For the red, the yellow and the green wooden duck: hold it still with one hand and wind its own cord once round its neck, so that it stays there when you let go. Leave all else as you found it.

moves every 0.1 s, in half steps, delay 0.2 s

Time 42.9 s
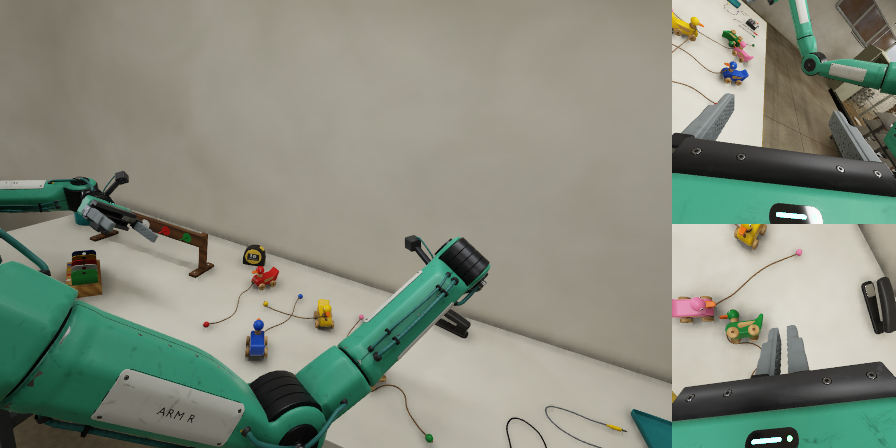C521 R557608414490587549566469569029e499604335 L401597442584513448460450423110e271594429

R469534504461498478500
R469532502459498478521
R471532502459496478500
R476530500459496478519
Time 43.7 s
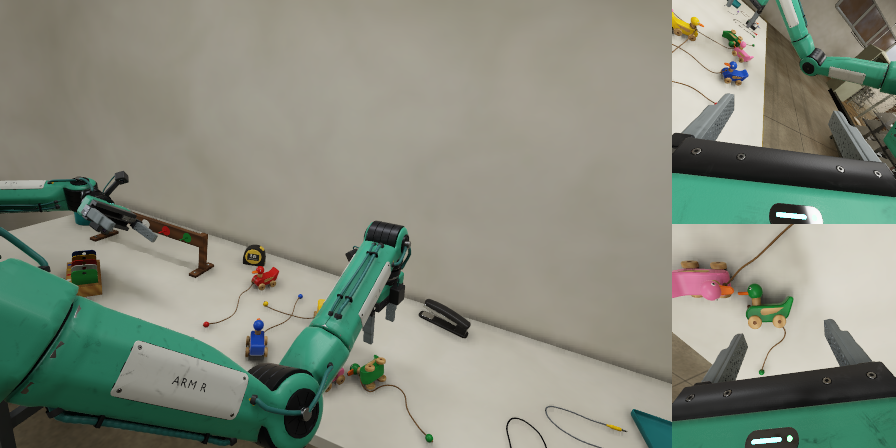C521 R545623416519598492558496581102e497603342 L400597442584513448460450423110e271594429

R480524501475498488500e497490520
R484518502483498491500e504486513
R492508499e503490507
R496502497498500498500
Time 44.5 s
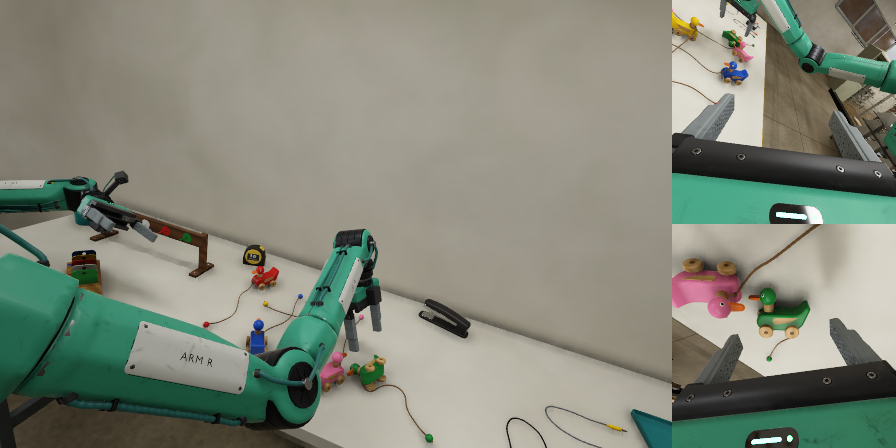C521 R541629417529591472557507582102e496601346 L400597442584513448460450423110e271594429

R503514492
R510534487
R515550480
R519558479500498500500
R517556480
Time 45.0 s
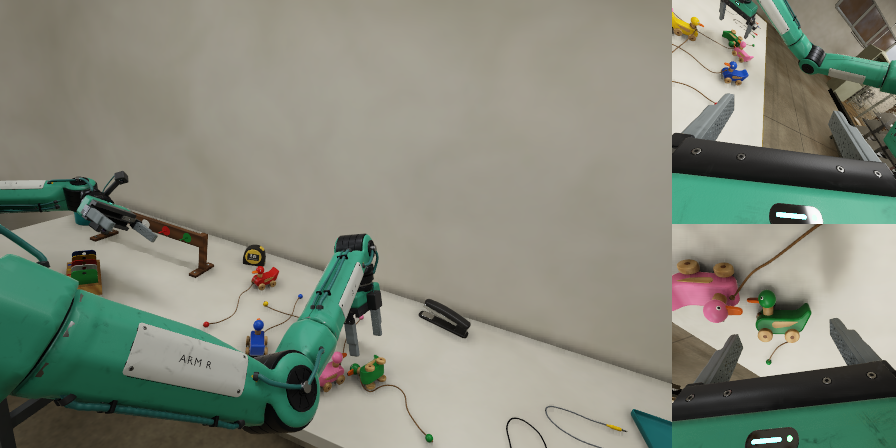C521 R543634415529592472557507582102e496603343 L400597442584513448460450423110e271594429

R514544484
R508528489
R503516492
R501506494
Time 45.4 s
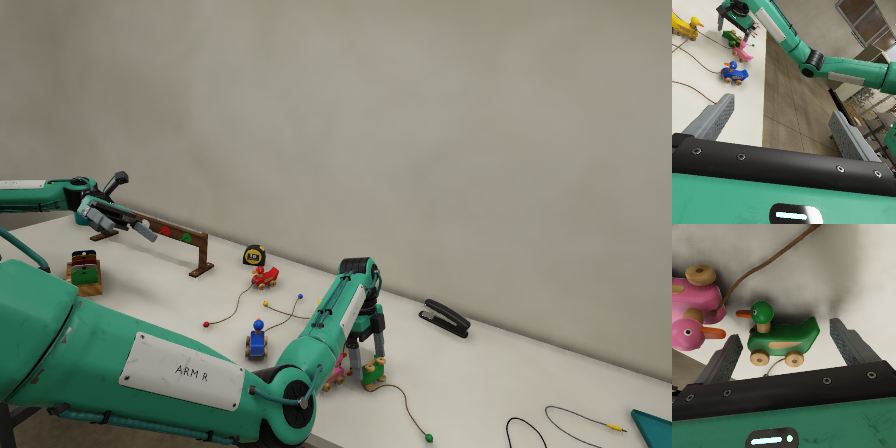C521 R547646412529591472556507582102e495605340 L400597442584513448460450423110e271594429

hold
hold
R498498500500500500460
R498498500500500500460
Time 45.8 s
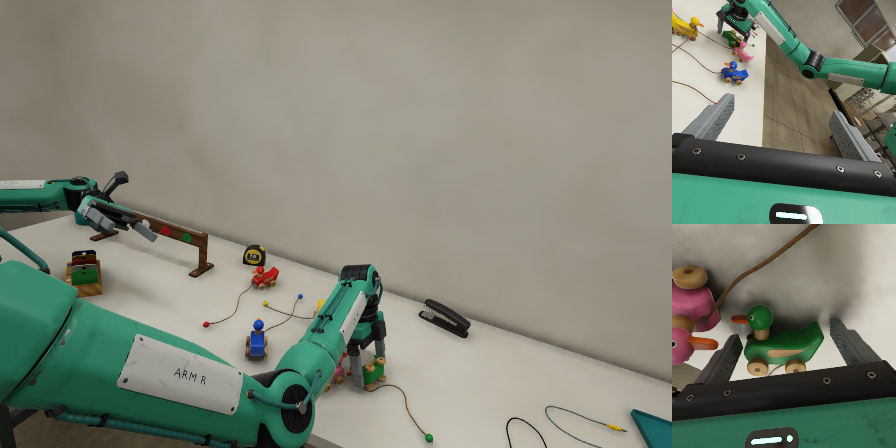C521 R547648411529592472556507583102e495606340 L400597442584513448460450423110e271594429

R498498500500500500460
hold
R498496498500500498460
R498496498500500498490
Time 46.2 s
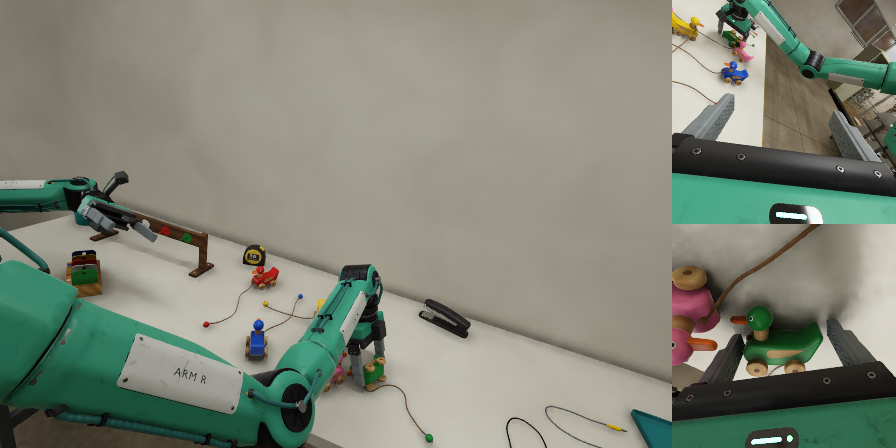C521 R547648411529592472556507582081e495606340 L400597442584513448460450423110e271594429

R498498498500500500490
R498498498500500500490
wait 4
R502478498502500502500
R507462497507502505500
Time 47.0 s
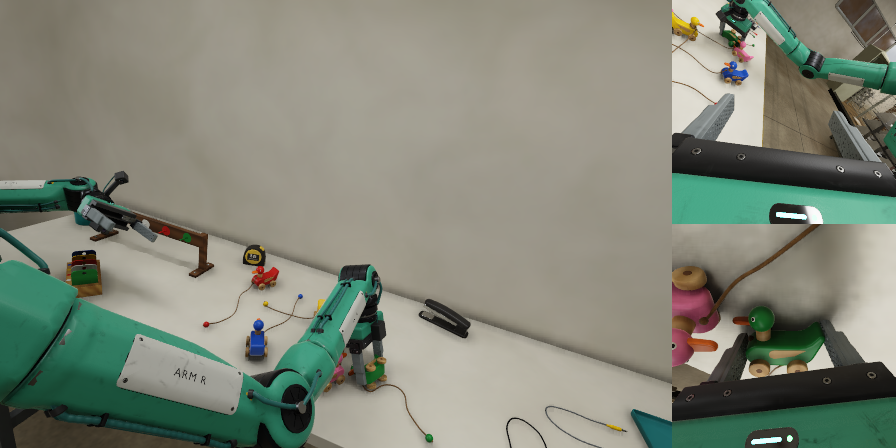C521 R547648411530591472556507583081e495606340 L400597442584513448460450423110e271594429

R506458499518504515500
R504464501526504526500
R504468501534506533500e513492484
R504470501537506534500
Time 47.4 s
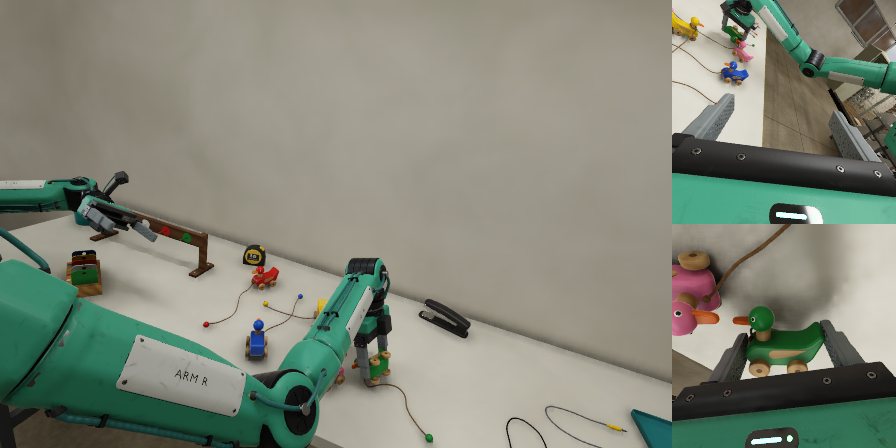C521 R548641411522596481557504582081e497604338 L400597442584513448460450423110e271594429

R504470501540506532500
R504472503540508532500
R505474505538508532500
R507474505540506532500
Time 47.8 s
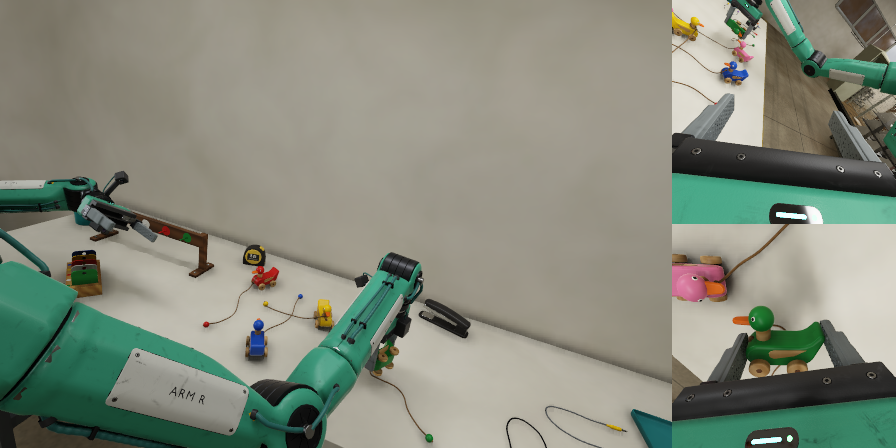C521 R550635412497600508561495579081e499605333 L400597442584513448460450423110e271594429

R507476507540506532500
R509482507540506530500
R512490512540506530500
R514500514540506530500
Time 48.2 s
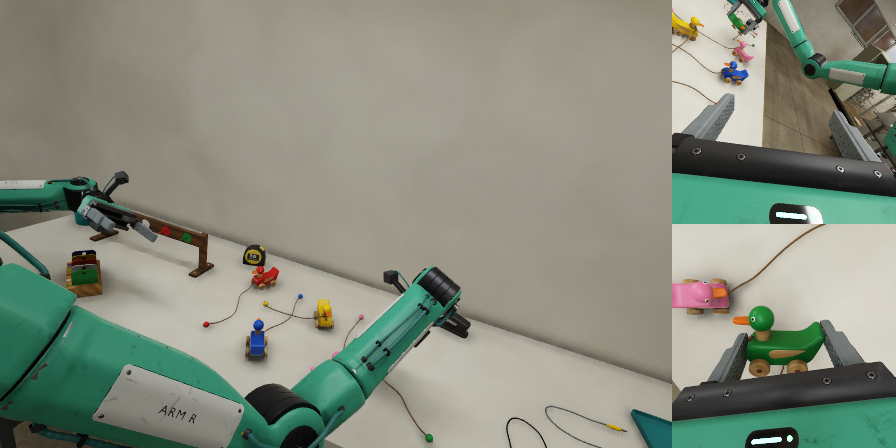C521 R552630413475589538567488574081e499606332 L401597442584513448460450423110e271594429

R510512512540508528500
R505522507539508526500
R502528502530506518500
R500532502518504513500
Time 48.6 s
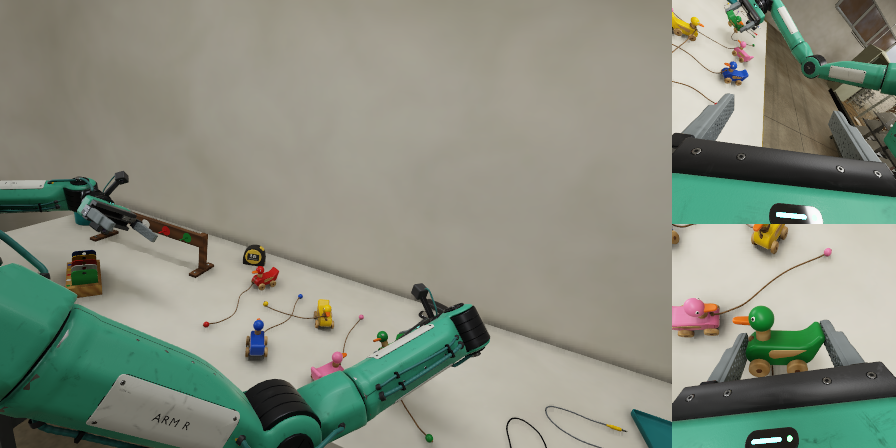C521 R555632416460566563573482565081e497607333 L401597442584513448460450423110e271594429

R498530500509502505500
R498526500
R498518498
R498510498
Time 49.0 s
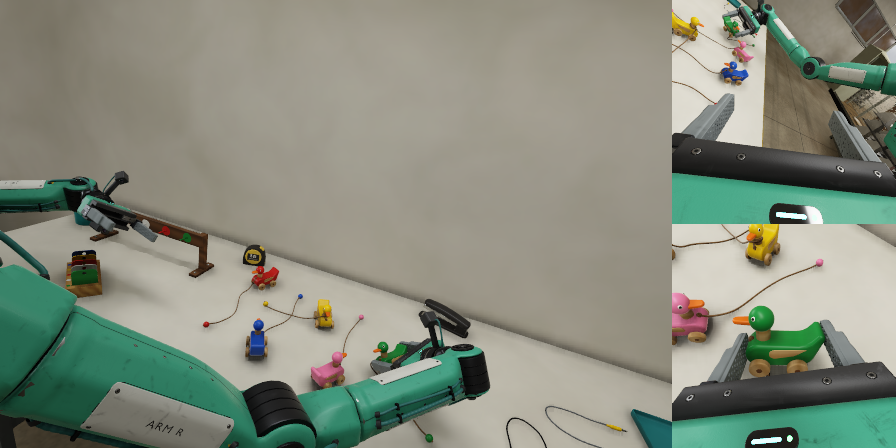C521 R556639417456554572576480561081e496608334 L401597442584513448460450423110e271594429

hold
R496500497
hold
hold
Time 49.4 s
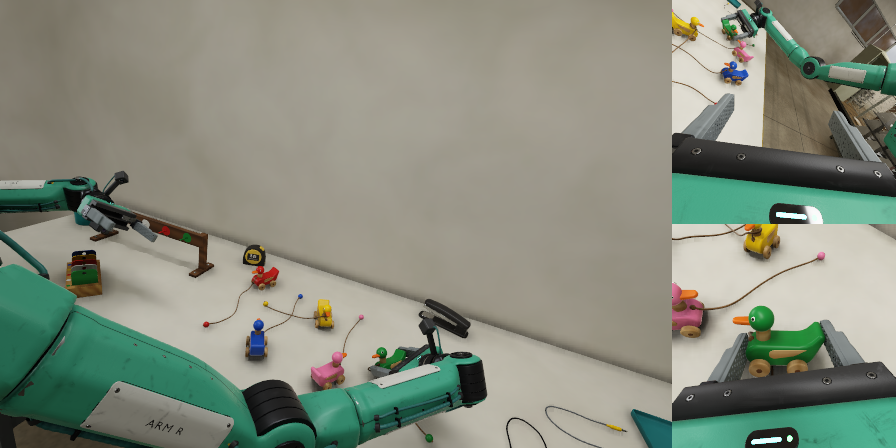C521 R556641416456554572576480561081e496608334 L400597442584513448460450423110e271594429

R496500499498500500529
hold
hold
R498496498
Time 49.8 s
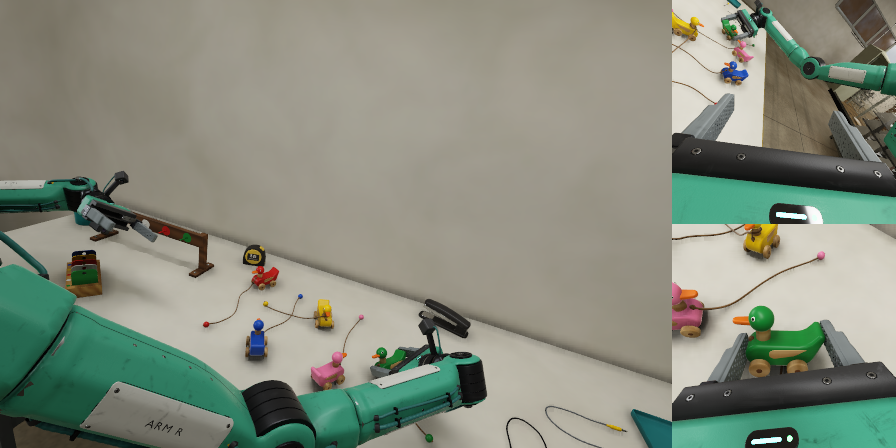C521 R556642416456554572577480561096e496608334 L400597442584513448460450423110e271594429

hold
R502486486
R506474471
R509456455
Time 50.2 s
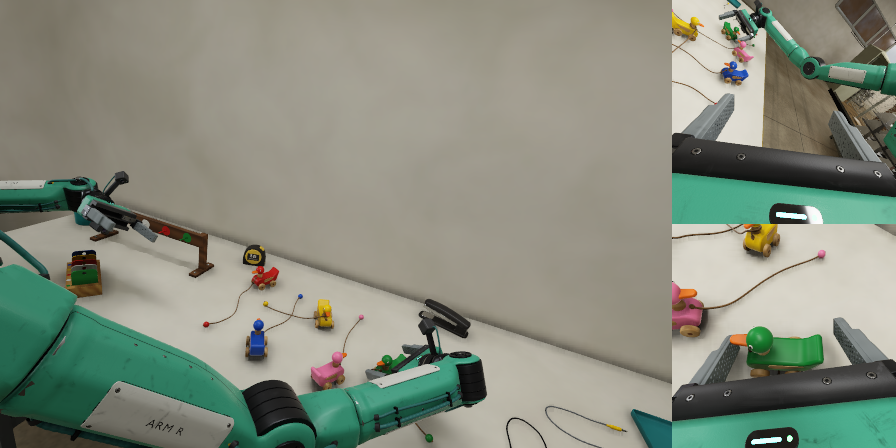C521 R556642416456554572576480561110e497608334 L401597442584513448460450423110e271594429

R510442447500496498500
R507442453495484481500
R503450466488468460500
R497458477483460449500
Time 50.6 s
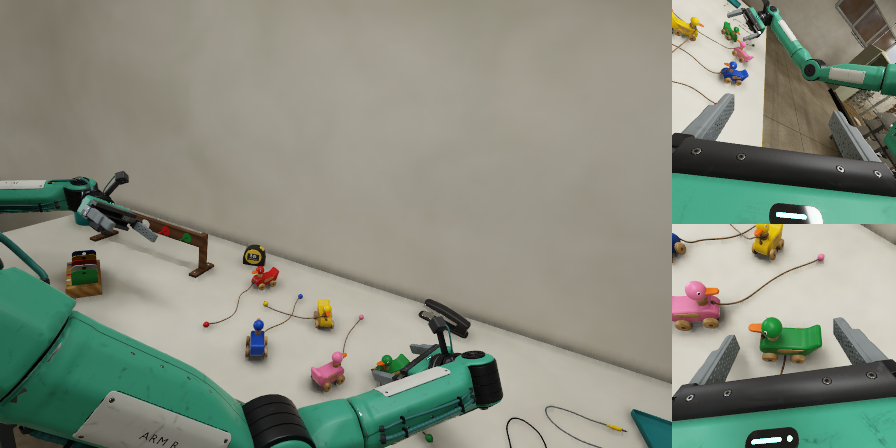C521 R558632407456556570575479563110e498608327 L401597442584513448460450423110e271594429

R498460484484460447491
R496464487484460447500
R494466489484458447483
R489472490484458447500
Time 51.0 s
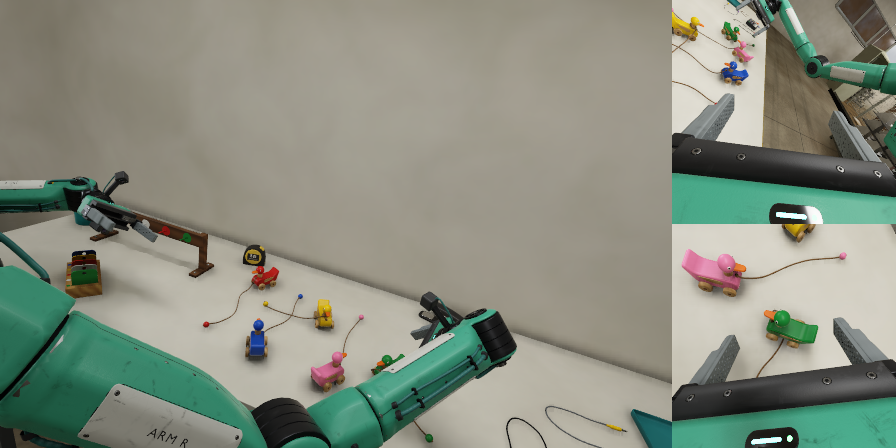C521 R558624402465579550542465584101e503603324 L401597442584513448460450423110e271594429

R484476496484460447489
R478482499484460447500
R475486502484460447489
R473490506483460449500
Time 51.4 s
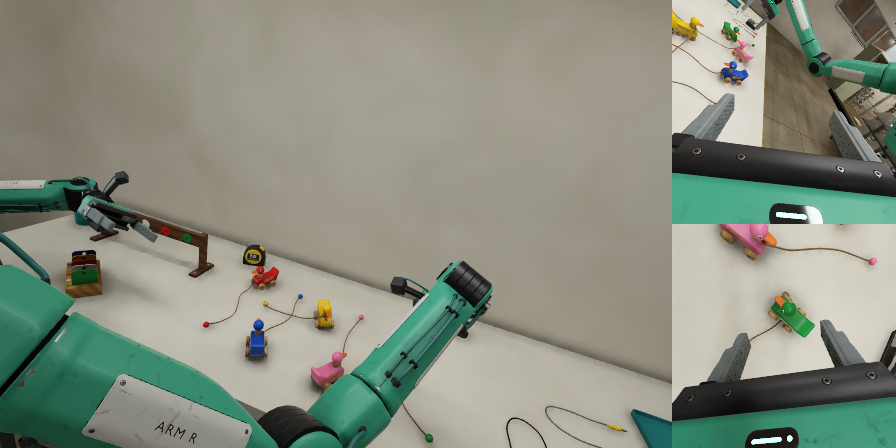C521 R556618401488595530500469595080e505602318 L401597442584513448460450423110e271594429

R473494508483460449491
R472496510485462451500
R470500510488466458496
R474500510491474468500
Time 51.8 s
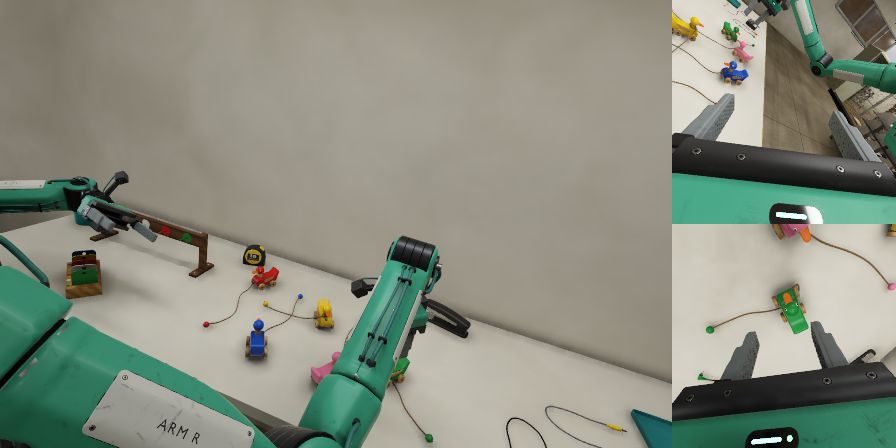C521 R551617403519596518462490592060e507601313 L400597442584513448460450423110e271594429

R478500509493482479500
R487498504496490487500
hold
hold
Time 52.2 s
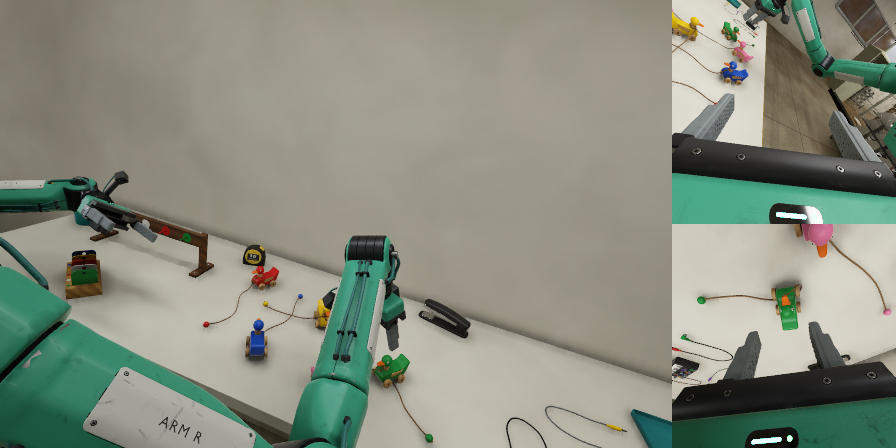C521 R546618405537591517446506584056e507600310 L400597442584513448460450423110e271594429

R507514505502502500497
R515534510500504500500
R522554515500504500494e491510517
R526564518500504500490e491512519
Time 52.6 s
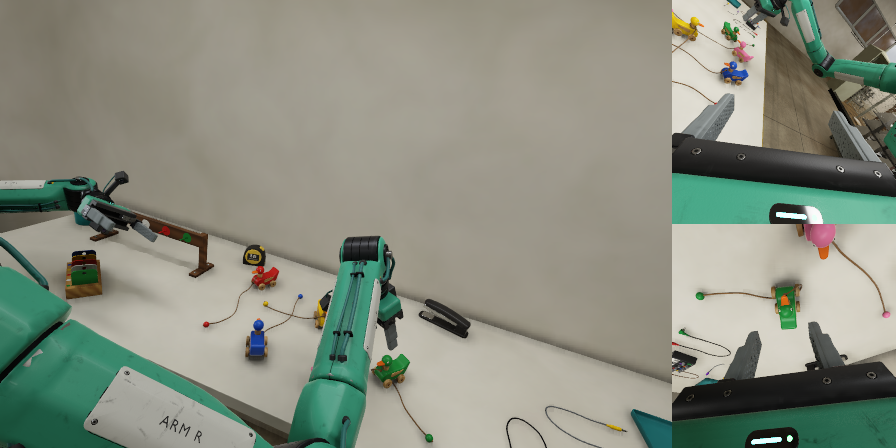C521 R547620406538591517446507584053e506601311 L400597442584513448460450423110e271594429

R524560514
R519548507
R512532504
R506518501
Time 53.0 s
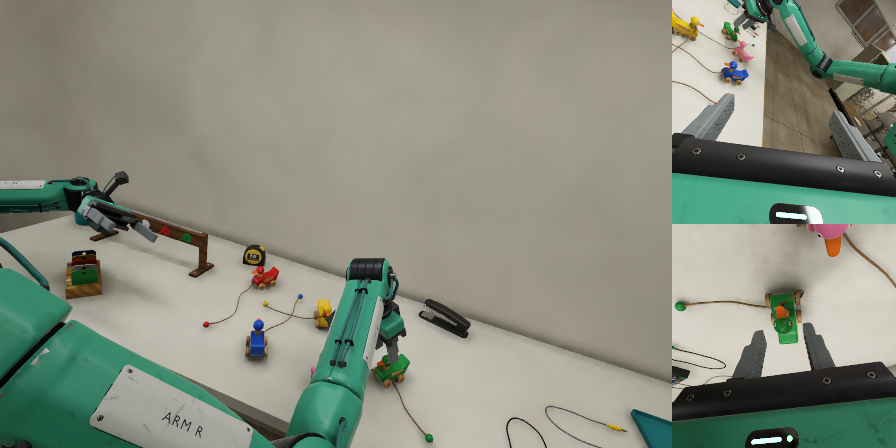C521 R553633409538591515448507585043e505604314 L401597442584513448460450423110e271594429

R502506500
hold
hold
R498496498500502498460
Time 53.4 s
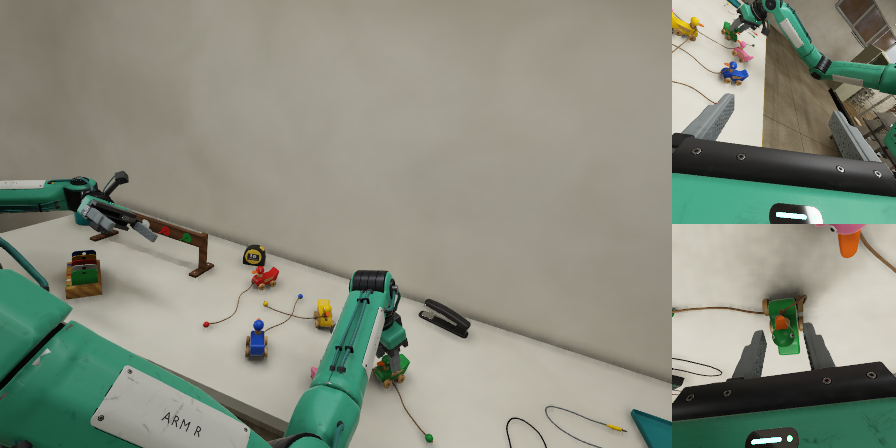C521 R555637410538591515448507585043e504605314 L400597442584513448460450423110e271594429

R498496498500502500460
R498498500500500500468
R498498500
hold
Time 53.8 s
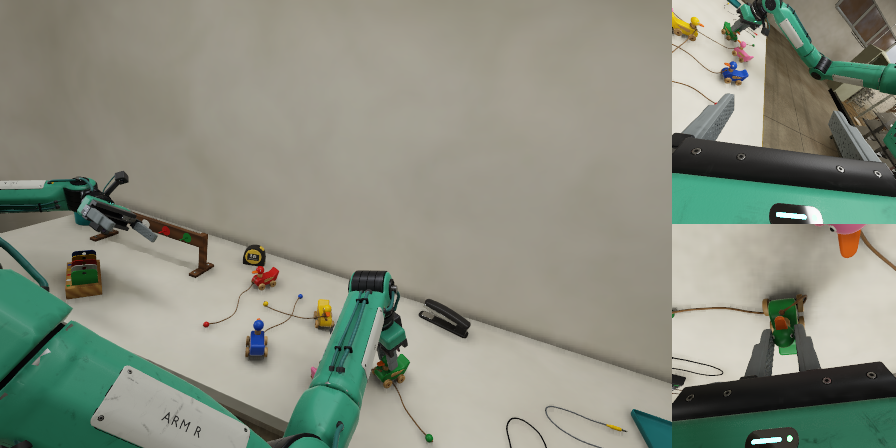C521 R555637410538591515449507586023e504605315 L400597442584513448460450423110e271594429

hold
hold
R499474496
R501448492
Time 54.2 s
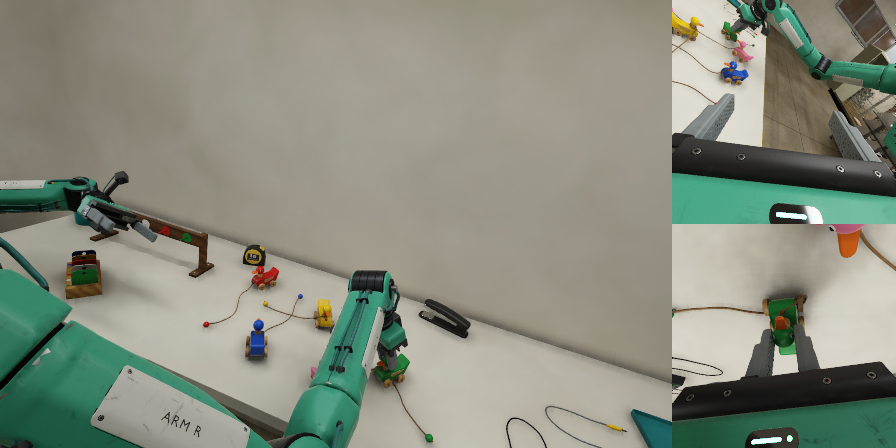C521 R555637410538591515449507586023e504605315 L400597442584513448460450423110e271594429

R506420487
R509402479500498500500
R517392466498492498500
R525392453495482495500
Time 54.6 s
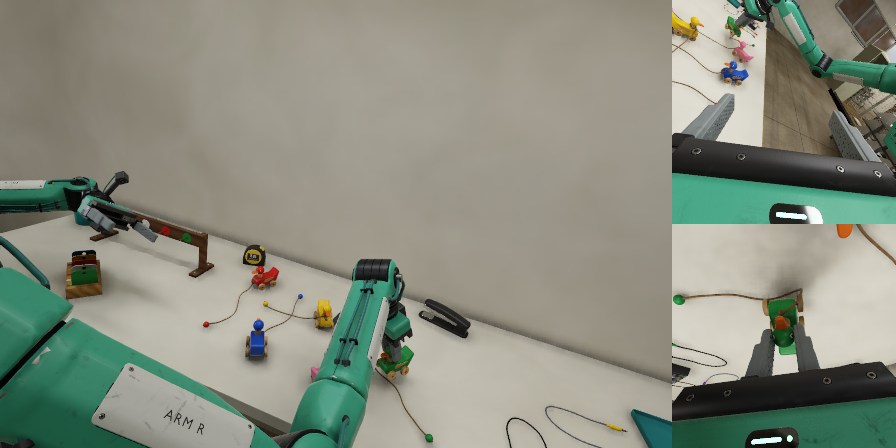C521 R556625408538591515448507585023e507600314 L401597442584513448460450423110e271594429

R533398440491470493500
R541404429487458490500
R544414424486452486500
R542416423486450482500
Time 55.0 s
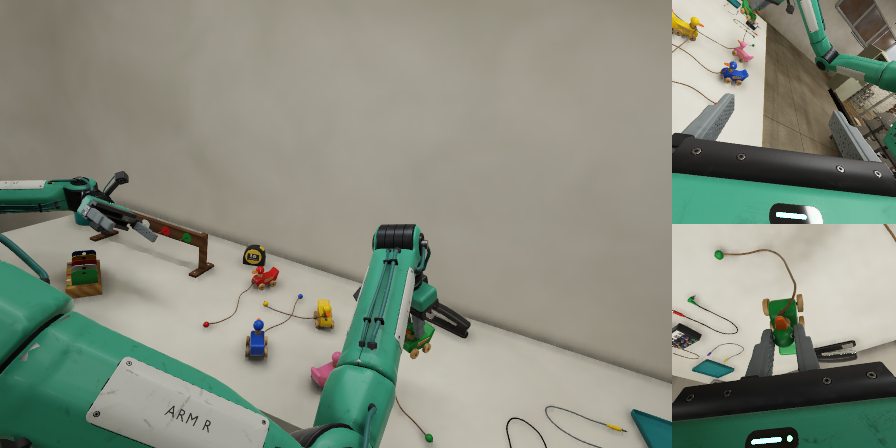C521 R562603397539590517435514575023e514587303 L401597442584513448460450423110e271594429

R534420432488450482500
R523418443490450482500
R497416463493452481500
R472414486493452479500
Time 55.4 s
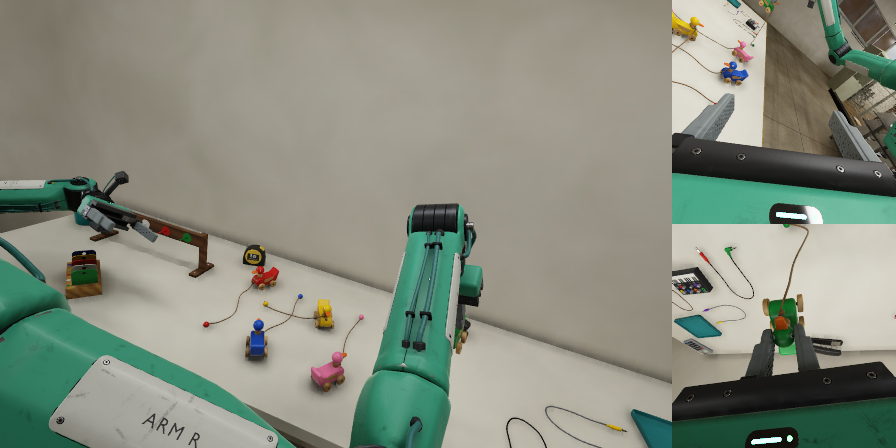C521 R571586382542587524415529543023e518572285 L401597442584513448460450423110e271594429

R453418503495450479500
R443424514499450480500
R435436519501450480500
R428446522501448478500
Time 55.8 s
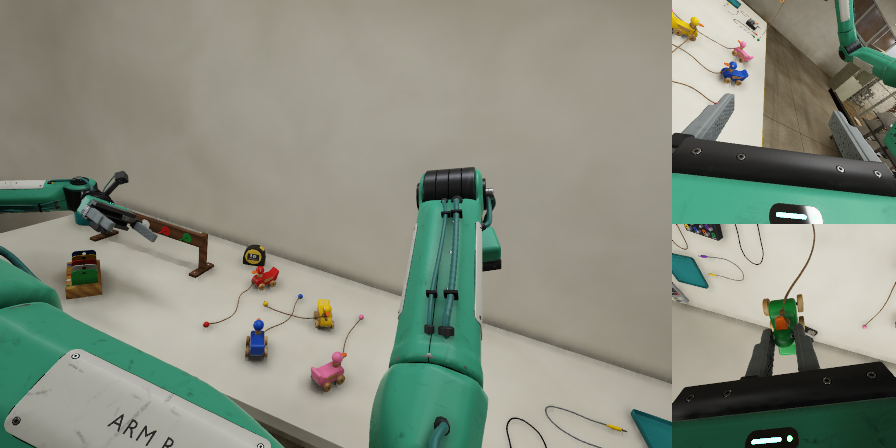C521 R564568380544582537411544508023e518565279 L400597442584513448460450423110e271594429

R422456525503448478500
R420464525507448481500
R420472525509448481500
R419478527511448481500
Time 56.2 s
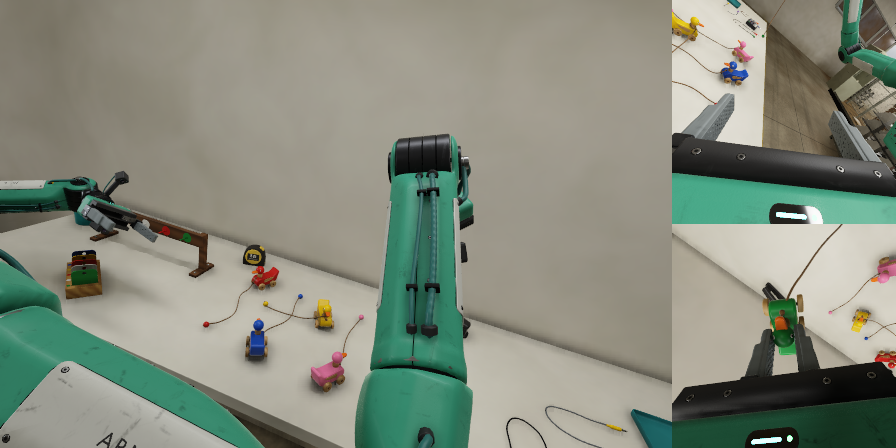C521 R549558386539574554422558476023e517570280 L401597442584513448460450423110e271594429

R417482526513450482500
R415484526514448484500
R416486524514448486500
R422486523516452488500
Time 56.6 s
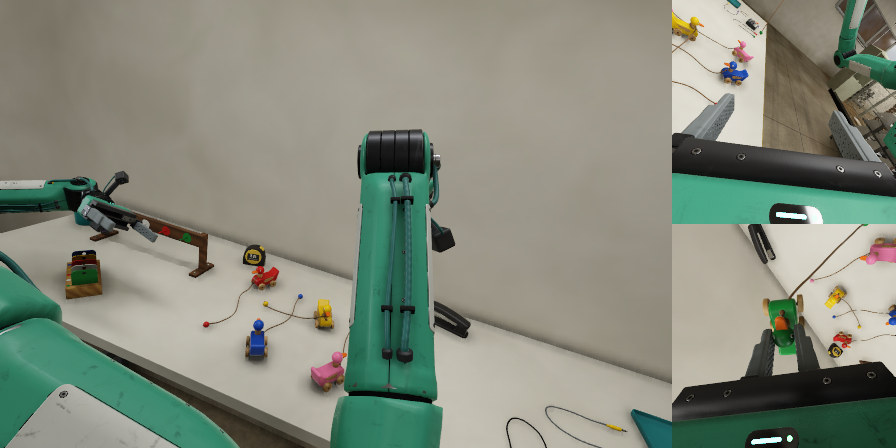C521 R531553392524565572445571455023e515579281 L401597442584513448460450423110e271594429

R449492515511470492500
R481496503
hold
hold
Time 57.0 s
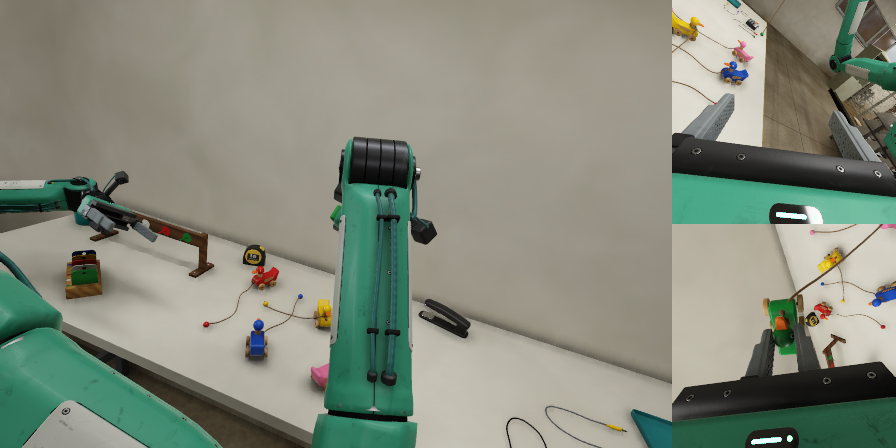C521 R519552396507557582465578448023e513584283 L401597442584513448460450423110e271594429

hold
R462494511509478495500
R428488522515456492500
R415486526519448493500
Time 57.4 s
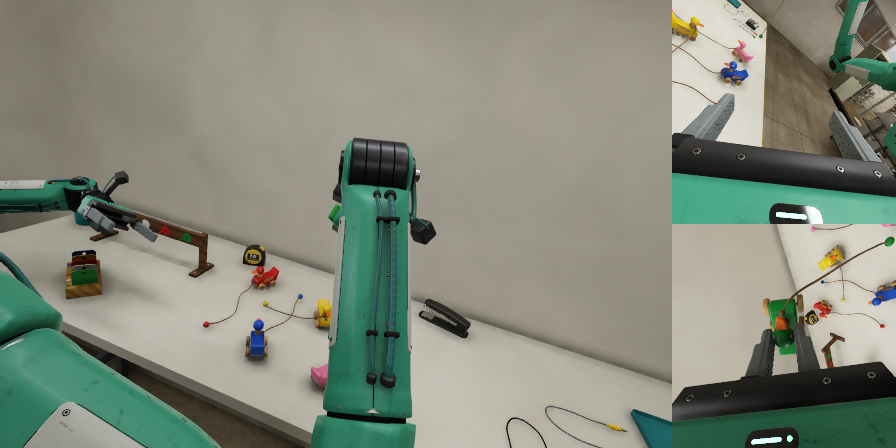C521 R518552396505556582466579448023e513586284 L401597442584513448460450423110e271594429

R414486524521448493500
R412486523523448495500
R411486525523448497500
R409488525522448499500
